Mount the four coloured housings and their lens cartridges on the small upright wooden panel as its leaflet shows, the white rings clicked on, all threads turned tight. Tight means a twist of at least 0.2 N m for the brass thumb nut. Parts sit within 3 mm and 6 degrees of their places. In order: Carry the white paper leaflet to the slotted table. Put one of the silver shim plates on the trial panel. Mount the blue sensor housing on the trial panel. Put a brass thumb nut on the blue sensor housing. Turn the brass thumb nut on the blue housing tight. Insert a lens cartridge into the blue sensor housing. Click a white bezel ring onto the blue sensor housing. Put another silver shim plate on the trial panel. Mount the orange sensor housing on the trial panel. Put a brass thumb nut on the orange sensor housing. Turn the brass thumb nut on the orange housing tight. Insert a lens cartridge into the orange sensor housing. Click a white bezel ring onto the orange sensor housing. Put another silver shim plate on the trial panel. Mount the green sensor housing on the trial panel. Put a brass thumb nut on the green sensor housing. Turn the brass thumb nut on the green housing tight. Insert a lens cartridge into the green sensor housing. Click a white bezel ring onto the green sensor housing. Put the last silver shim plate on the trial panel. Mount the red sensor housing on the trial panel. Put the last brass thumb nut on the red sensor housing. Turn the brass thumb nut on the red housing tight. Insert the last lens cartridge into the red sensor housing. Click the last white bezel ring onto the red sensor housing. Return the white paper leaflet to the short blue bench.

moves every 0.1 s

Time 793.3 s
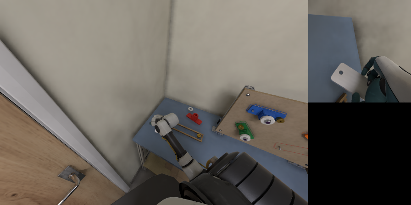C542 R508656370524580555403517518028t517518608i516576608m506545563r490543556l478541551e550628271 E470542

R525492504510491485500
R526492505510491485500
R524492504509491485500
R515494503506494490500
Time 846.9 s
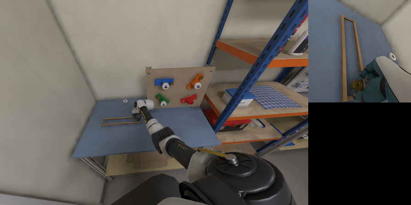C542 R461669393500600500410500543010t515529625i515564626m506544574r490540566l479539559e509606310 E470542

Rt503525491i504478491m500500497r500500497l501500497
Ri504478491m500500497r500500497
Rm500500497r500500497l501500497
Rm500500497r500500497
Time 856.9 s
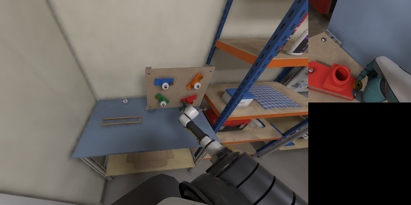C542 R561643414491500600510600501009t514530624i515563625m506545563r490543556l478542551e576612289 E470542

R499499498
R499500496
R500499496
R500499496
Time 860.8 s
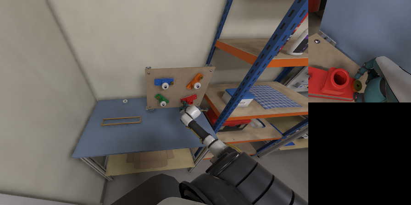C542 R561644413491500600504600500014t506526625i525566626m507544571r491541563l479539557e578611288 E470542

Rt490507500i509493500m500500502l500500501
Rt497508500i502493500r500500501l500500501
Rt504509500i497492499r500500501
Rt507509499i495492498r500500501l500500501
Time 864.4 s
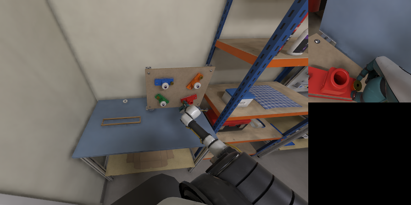C542 R561644413491501600504600500016t515525625i516567626m507545574r491541566l479539559e578611288 E470542

Rt492499500i507501500
Rt487504500i513497500
Rt486507500i513493500
Rt492508500i508493500
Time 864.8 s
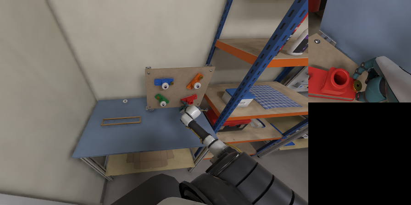C542 R561644413491500600504600500011t500528626i530563626m507545574r491541566l479539559e578611288 E470542

Rt499508499i501492499
Rt505509499i496492498
Rt506508499i495492498
Rt507504500i496495499
Ri496496499
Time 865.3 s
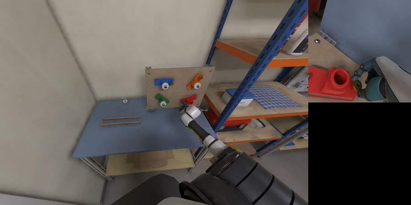C542 R561644413491500600504600500002t501534625i528558625m507545574r491541566l479539559e578611288 E470542

Rt508503500i496497499
Rt509503499i495497498
Rt510503499i494497498
Rt510504499i493497498
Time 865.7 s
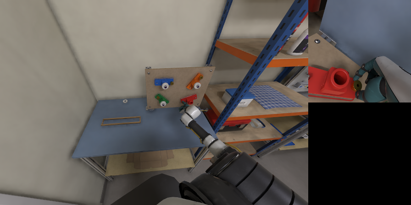C542 R561644413491500600504600500008t506530625i524561626m507545574r491541566l479539559e578611288 E470542

Rt510506499i494496498
Rt509507498i495495498
hold
Rt503499500i498502500
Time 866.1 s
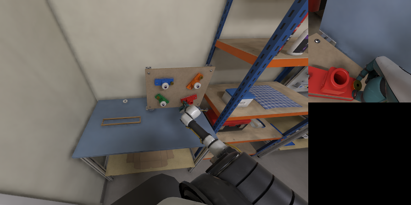C542 R561644413491500600504600500011t514528625i516563625m507545574r491541566l479539559e578611288 E470542

Rt501496500i499505500
Rt500496500i500505500
Rt495498500i505502500
Rt489502500i511498500
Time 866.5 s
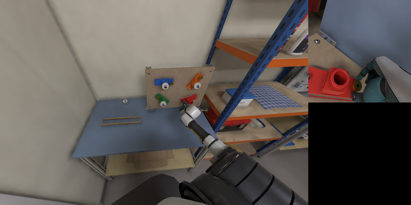C542 R561644413491501600504600500017t514525625i516568625m507545575r491541566l479539559e578611288 E470542

Rt486506500i514494500
Rt490508500i511493500
Rt496508500i504493500
Rt503508499i498492499
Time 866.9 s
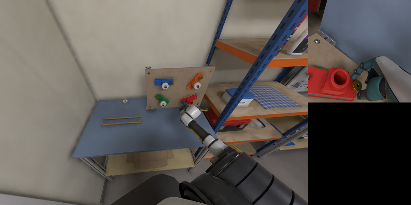C542 R561644413491500600504600500006t499531625i531561626m507545575r491541566l479539559e578611288 E470542

Rt506508499i495492498
Rt507505500
Ri496496499
Rt507503500i495497499
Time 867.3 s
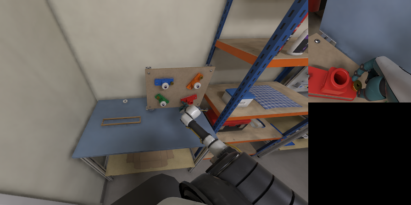C542 R561644413491500600504600500003t502534625i528558625m507545575r491541566l479539559e578611288 E470542

Rt508503499i495497498
Rt510503499i495497498
Rt510504499i494497498
Rt511505499i494496499
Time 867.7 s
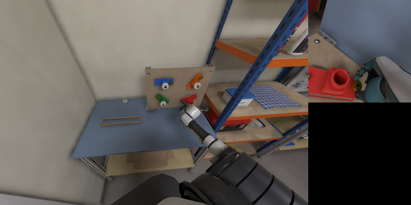C542 R561644413491500600504600500008t506530625i523561626m507545575r491541566l479539559e578611288 E470542

Rt510506498i494495498
Rt508507498i496494498
Rt504500500i497501500
R500498499t502497500i499504500
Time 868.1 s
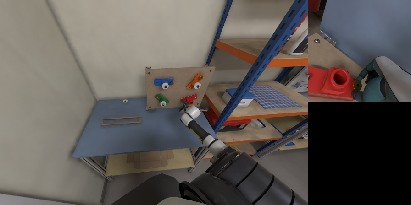C542 R561644413491500600504600500011t514528625i515563626m507545575r491541566l479539559e578611288 E470542

Rt501496500i500505500
Rt497497500i503503500
Rt491500500i509500500
Rt486504500i513496500
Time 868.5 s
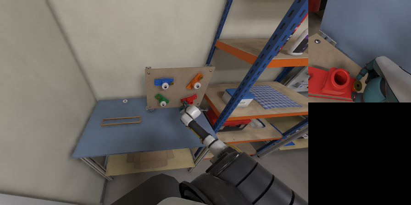C542 R562644413491500600504600500017t511524625i519567626m507545575r491541566l479539559e578611288 E470542

Rt487507500i513493500
Rt493508500i506493500
Rt501509499i500492499
Rt506509499i495492498
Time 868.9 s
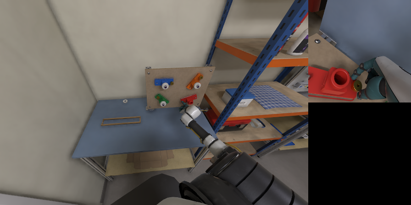C542 R562644413491500600504600500004t500533625i530559626m507545575r491541566l479539559e578611288 E470542

Rt506508499i495493498
Rt506504500i496496499
Rt507503500i496496499
Rt508503500i496497499
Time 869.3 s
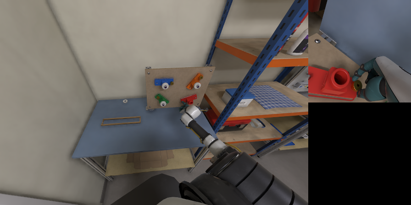C542 R562644413491500600504600500003t502533625i527558626m507545575r491541566l479539559e578611288 E470542

Rt509503499i495497498
Rt510504499i494497498
Rt511504499i494496498
Rt510505498i494495498
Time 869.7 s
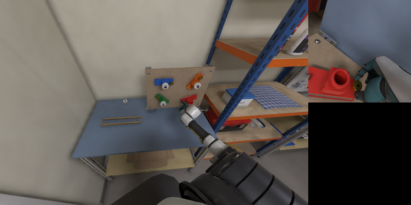C542 R562644413491501600504600500009t508529625i521562626m507545575r491541566l479539559e578611288 E470542

Rt509507498i495494498
Ri497494498
Rt503498500i499503500
Rt502496500i500505500
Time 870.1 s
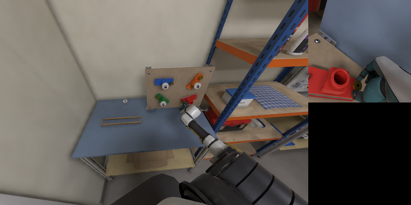C542 R561644413491501600504600500012t514528625i515564625m507545575r491541566l479539559e578611288 E470542

Rt499496500i501505500
Rt493499500i506502500
Rt487503500i512497500
Rt486506500i514494500
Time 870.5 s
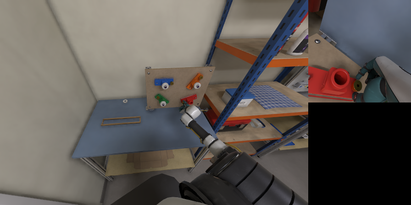C542 R562644413491500600504600500016t508525625i522567626m507545575r491541566l479539559e578611288 E470542

Rt490508500i509493500
Rt498508500i502493500
Rt504509500i497492499
Rt507508499i495492498
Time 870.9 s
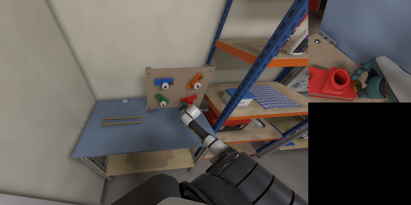C542 R562644413491500600504600500003t500534625i529558626m507545575r491541566l479539559e578611288 E470542

Rt507505500
Rt507504500i496496499
Rt508503499i496497498
Rt509503499i495497498
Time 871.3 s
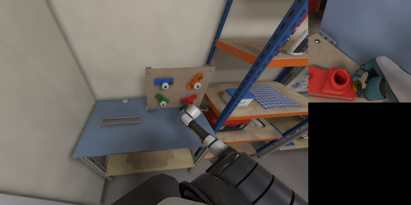C542 R562644413491500600504600500004t503533625i527559626m507545575r491541566l479539559e578611288 E470542

Rt509503499i494497498
Rt510504499i494496498
Rt510505499i494496499
Rt510506498i495495498
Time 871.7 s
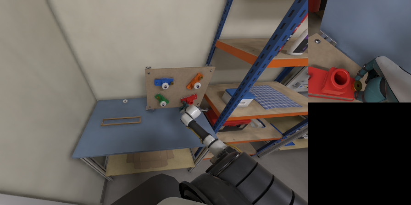C542 R562644413491501600504600500010t509529625i520563626m507545575r491541566l479539559e578611288 E470542

Rt508507498
Rt504499500i498501500
Rt502496500i499504500
Rt501496500i500505500
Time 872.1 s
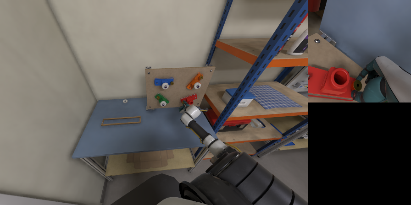C542 R562644413491501600504600500014t515526625i516565626m507545575r491541566l479539559e578611288 E470542

Rt496498500i504503500
Rt490501500i510499500
Rt485505500i513495500
Rt487507500i511493500
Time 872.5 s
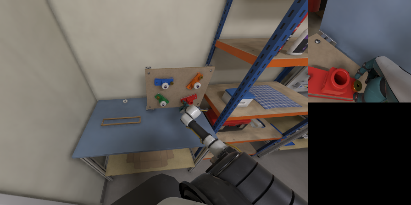C542 R562644413491500600504600500015t505526625i525566626m507545575r491541566l479539559e578611288 E470542

Rt494508500i505493500
Rt502509500i499492499
Rt507509499i495492498
Rt508506500
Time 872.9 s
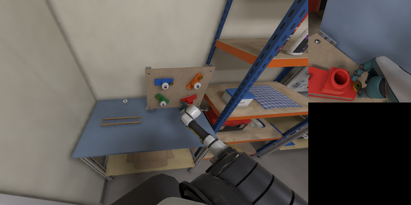C542 R562644413491500600504600500002t501534625i529557625m507545575r491541566l479539559e578611288 E470542

Rt507504500
Rt507503500i496496499
Rt508503499i495497498
Rt509503499i494497498
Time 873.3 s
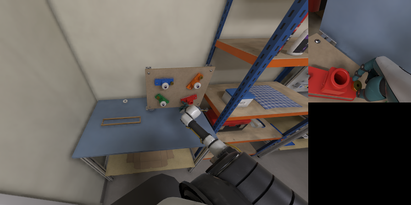C542 R562644413491500600504600500005t503532625i526559626m507545575r491541566l479539559e578611288 E470542

Rt510504499i494497498
Rt510505499i494496499
Rt510506498i494495498
Rt509507498
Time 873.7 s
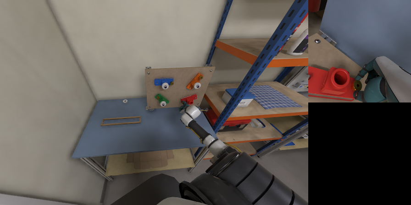C542 R562644413491500600504600500011t510528625i518563626m507545575r491541566l479539559e578611288 E470542

Rt505500500i497500500
Rt503498500i499503500
Rt502496500i500505500
Rt499497500i503504500
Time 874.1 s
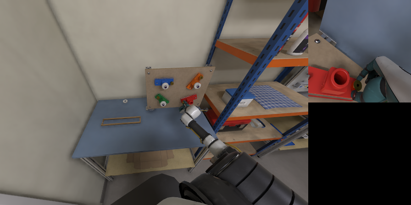C542 R562644413491501600504600500015t515526625i515566626m507545575r491541566l479539559e578611288 E470542

Rt492499500i508501500
Rt486504500i512496500
Rt486507500i513493500
R499498500t492508499i508493499
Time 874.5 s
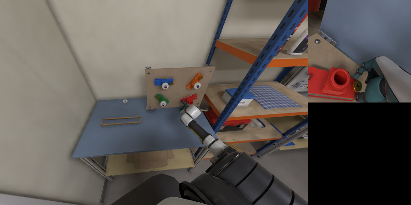C542 R562644413491500600504600500012t502527626i528564626m507545575r491541566l479539559e578611288 E470542

Rt499508499i501493499
Rt505508500i496492499
R499499499t507507500i495492499
Rt507504500i496495499
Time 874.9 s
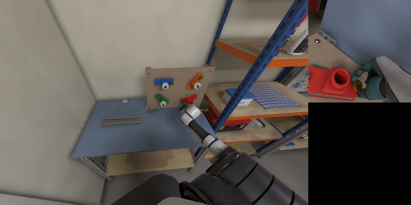C542 R562644413491500600504600500002t501534625i529557626m507545575r491541566l479539559e578611288 E470542

Ri496496499
Rt507503499i495497498
Rt509503499i495497498
Rt510504499i495497498
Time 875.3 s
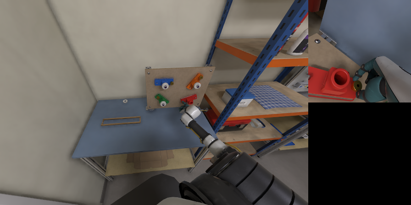C542 R562644413491500600504600500006t504531625i525559626m507545575r491541566l479539559e577611288 E470542

Rt510505499i494497498
Rt510506499i494496498
Rt510507498i495495498
Ri497494498
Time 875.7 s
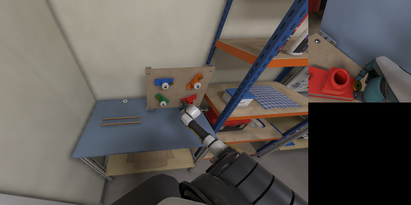C542 R561644413491500600504600500011t512528625i517563626m507545575r491541566l479539559e578611288 E470542

Rt504499500i498502500
Rt502496500i499505500
Rt500496500i500504500
Rt495498500i505502500
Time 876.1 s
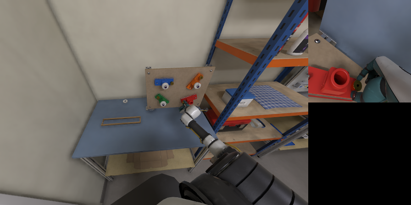C542 R562644413491501600504600500016t515525625i515567625m507545575r491541566l479539559e578611288 E470542

Rt489502500i511498500
Rt486506500i514495500
Rt489508500i510493500
Rt496508499i504493499
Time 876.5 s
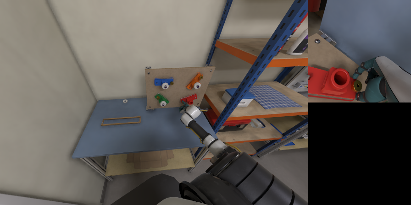C542 R562644413491500600504600500010t501529626i530563626m507545575r491541566l479539559e578611288 E470542

Rt503509499i498492499
Rt506508499i495492498
Rt507505500i496495499
Ri496496499
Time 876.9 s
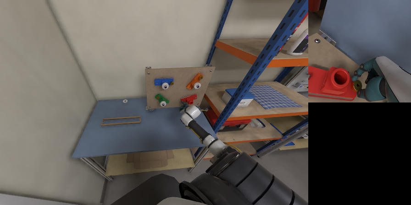C542 R562644413491500600504600500002t502534625i528557625m507545575r491541566l479539559e578611288 E470542

Rt507503500i496497499
Rt508503499i495497498
Rt509503499i494497498
Rt510504499i494497498
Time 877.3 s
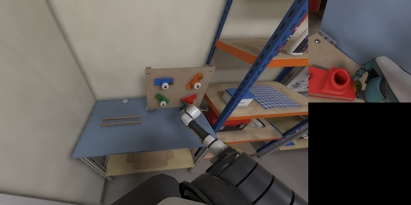C542 R562644413491500600504600500007t505531625i524560625m507545575r491541566l479539559e577611288 E470542

Rt510505499i494496499
Rt510506499i495495499
Rt509507498
Rt505500500i498501500
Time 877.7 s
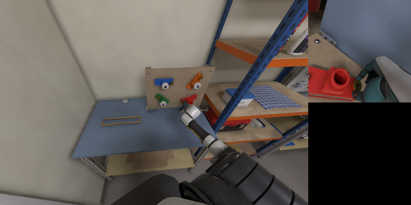C542 R561644413491500600504600500011t513528625i516563626m507545575r491541566l479539559e578611288 E470542

Rt503497500i499504500
Rt501496500i499505500
Rt498497499i503503499
Rt491500500i509500500
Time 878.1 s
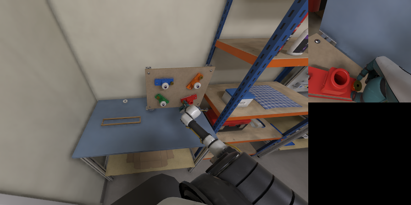C542 R562644413491501600504600500017t515524625i516568626m507545575r491541566l479539559e578611288 E470542

Rt486505500i513496500
Rt486508500i512493500
Rt493508499i506493499
Rt501508500i500492499
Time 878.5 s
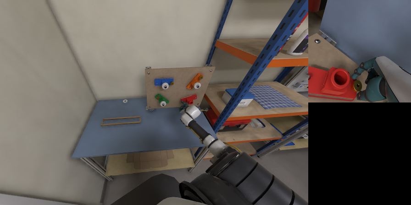C542 R562644413491500600504600500008t499531625i531561626m507545575r491541566l479539559e578611288 E470542

Rt506508500i496492499
Rt506507500i495493499
Rt507504500i497496499
Ri496497498
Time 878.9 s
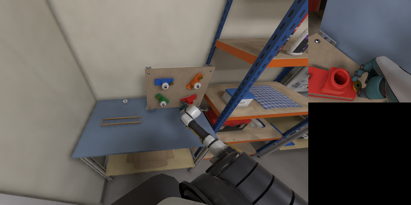C542 R562644413491500600504600500002t501534625i528557626m507545575r491541566l479539559e578611288 E470542

Rt508503499i496497498
Rt509503499i495498498
Rt510503499i494497499
Rt511504499i494497499
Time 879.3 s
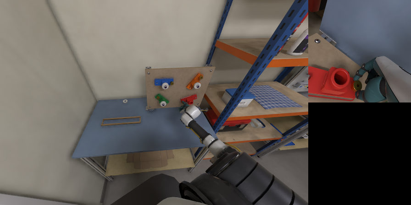C542 R562644413491500600504600500007t506530625i523561625m507545575r491541566l479539559e578611288 E470542

Rt510505498i494496498
Rt509507498i495495498
hold
Rt503498500i498502500
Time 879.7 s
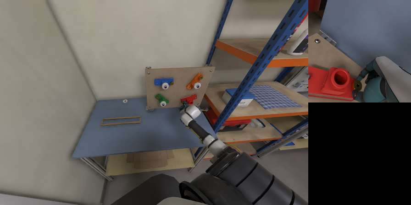C542 R562644413491500600504600500011t513528625i516563625m507545575r491541566l479539559e577611288 E470542

Rt502496500i499505500
Rt500496500i502505500
Rt494499500i507502500
R499498500t488503500i512498500
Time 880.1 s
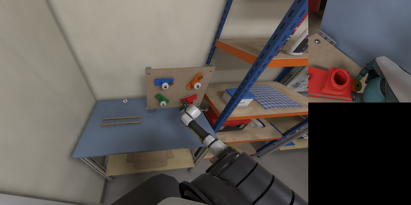C542 R562644413491500600504600500017t513524625i518568626m507545575r491541566l479539559e578611288 E470542

Rt485507500i513494500
Rt490508500i509493500
Rt497508499i502493499
Rt505508500i497492499
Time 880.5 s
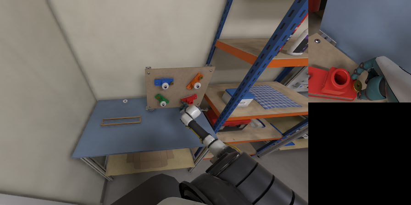C542 R562644413491500600504600500006t499532625i531560625m507545575r491541566l479539559e577611288 E470542

Rt507508499i495492498
Rt507504500i496495499
hold
Rt507503500i496497499
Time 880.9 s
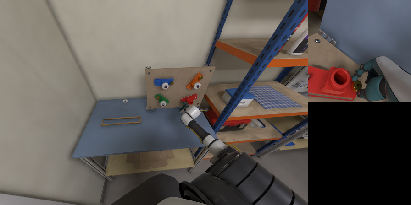C542 R562644414491500600504600500002t502534625i528558625m507545575r491541566l479539559e577611288 E470542

Rt508503499i495497498
Rt510503499i494498498
Rt511504499i494497498
Rt510505499i494496499
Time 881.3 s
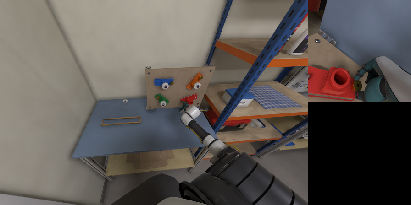C542 R561644414491500600504600500008t507530625i521561625m507545575r491541566l479539559e577611288 E470542

Rt510506499i495495499
hold
Rt504499500i498501500
Rt503496500i499504500
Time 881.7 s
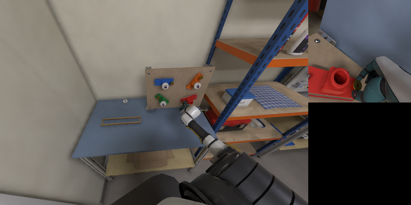C542 R561644413491500600504600500011t514528626i516563626m507545575r491541566l479539559e577611288 E470542

Rt502496499i500505499
Rt496498499i504503499
Rt489501500i510500500
Rt485505500i513495500
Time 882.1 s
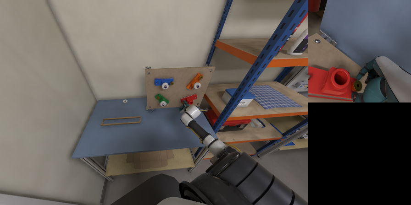C542 R562644413491500600504600500017t510525625i520567625m507545575r491541566l479539559e577611288 E470542

Rt488507500i512493500
Rt495508500i505493500
Rt502508500i499493500
Rt506509500i495492499
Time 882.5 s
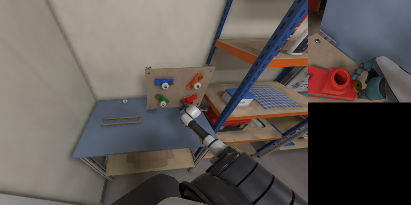C542 R562644413491500600504600500004t500533625i530559626m507545575r491541566l479539559e577611288 E470542

Rt507506500i495494499
hold
Rt507504499i496496498
Rt508503499i496497498
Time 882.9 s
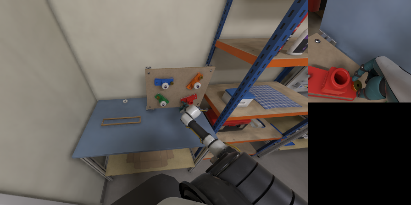C542 R562644414491500600504600500003t502533625i527558626m507545575r491541566l479539559e577611288 E470542

Rt509503499i494497498
Rt510504499i494497498
Rt510505498i494496498
Rt510506498i495495498
